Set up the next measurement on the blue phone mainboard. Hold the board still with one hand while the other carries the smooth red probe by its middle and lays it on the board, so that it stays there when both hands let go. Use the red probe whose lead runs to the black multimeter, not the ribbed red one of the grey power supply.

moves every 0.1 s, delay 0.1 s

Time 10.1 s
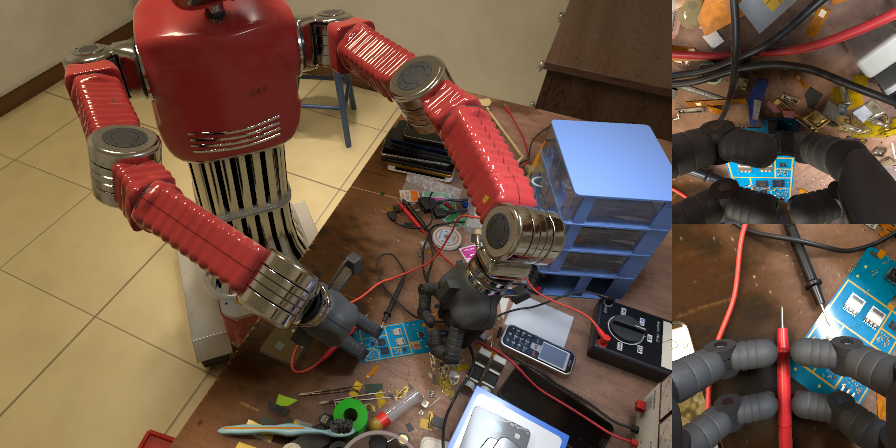C547 R504669357539587531573491433004t518490631i518510631m482510631r482489631e420618393 L534667350467594493518499402000t501499646i518489608m482489608r482511608e534613434

Rt500504500i500495500m500500499r500500499
Rt500504500i500496500m500500499r500499499
Rt500500499i500499499m500497498r500503498 Lt500503502
Rt500500498i500497497m500494498r500505498
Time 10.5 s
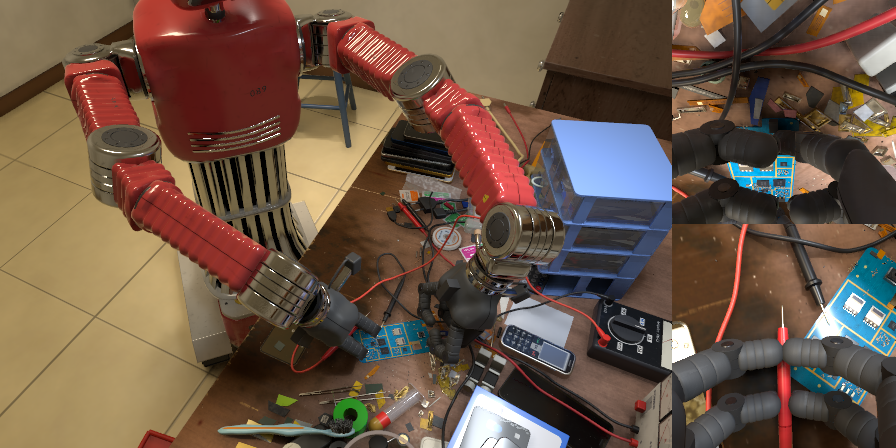C547 R504669357539587531573491433000t518493631i518506632m482510631r482489631e420618393 L534667351467594493518499402000t501500647i518489608m482489608r482511608e534613434

Rm500495498
Rt500502498i500496497m500494497r500506497
Rt500501500i500498499m500495498r500505498
hold
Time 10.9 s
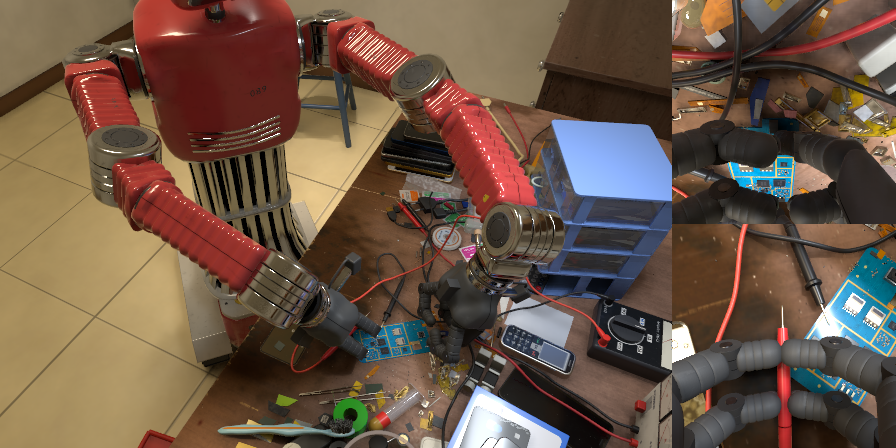C547 R504669357539587531573491433000t518492629i518505629m482509631r482490631e420618393 L535667351467594493518499402000t500500647i518489608m482489608r482511608e534613434

R500496501 L500500500
R500490501
R502486500501502500500
R507487499501507500500 Lt501503501
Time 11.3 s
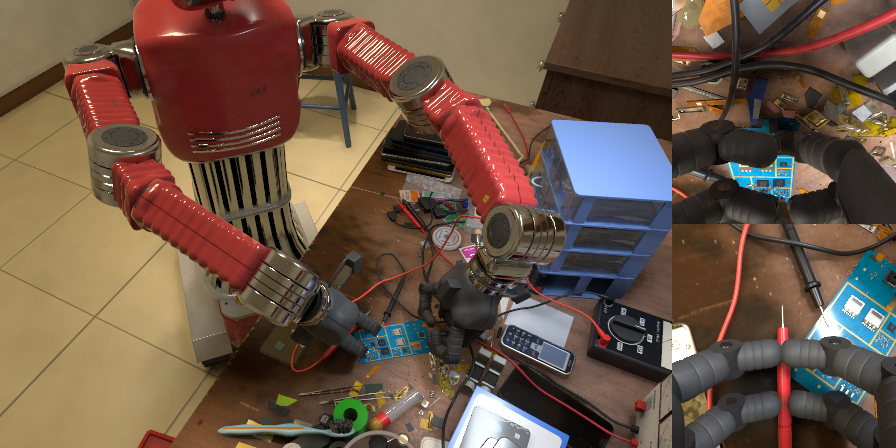C547 R504666357539587531573492432000t518492630i518506630m482509631r482490631e421616394 L535667350467594493518499402000t500500647i518489608m482489608r482511608e534613434

R511491498500512500500
R514496497499515500500
R515499496500516500500 Lt500503501
R515500496500516500500
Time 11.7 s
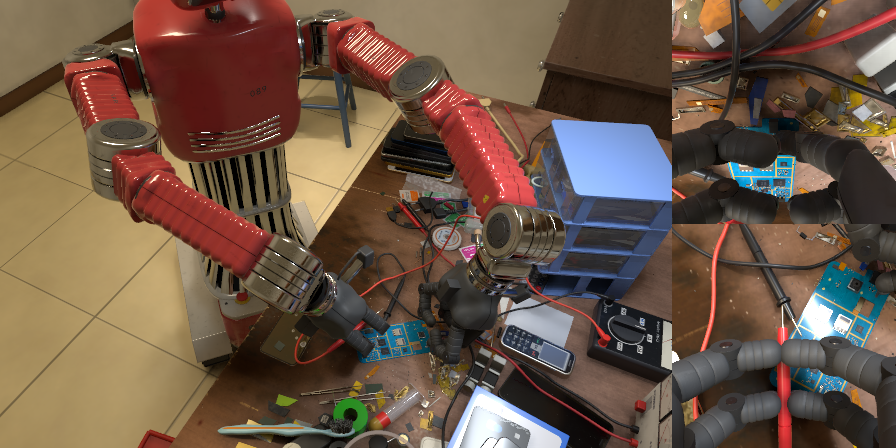C547 R509664355544587524560492420000t518492630i518506630m482509631r482490631e421615394 L535667351467594493518499402000t501500647i518489608m482489608r482511608e534613434

R515501496500517500500
R517503497500517499500
R516504497499515499500 Lt500502501
R512504498499512500500e506496503
